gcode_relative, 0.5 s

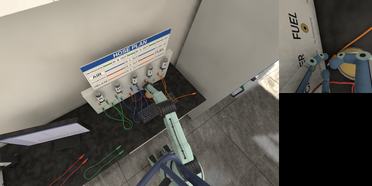R 691 -217 42, 36 -36 -86, -61 61 -51, 9, tips 0 0 147, 16 9 108, -16 10 108. Base. Camera 168 242 1216, 39 -26 -89, -53 -85 1

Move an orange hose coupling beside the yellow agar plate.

G91 G1 X-0.1 Y-0.3 Z-18.7 A0.0 B0.0 C0.0 S9.5
